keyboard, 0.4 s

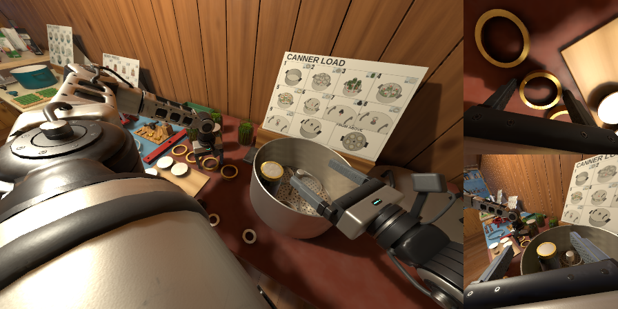R 186 267 211, -43 17 89, 90 0 43, 105. L -94 505 456, 0 100 0, -96 0 -27, 87. Base. Head 49 45. Camera 521, 0 70 71, 100 0 0

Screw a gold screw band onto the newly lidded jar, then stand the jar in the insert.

L> f1 x40
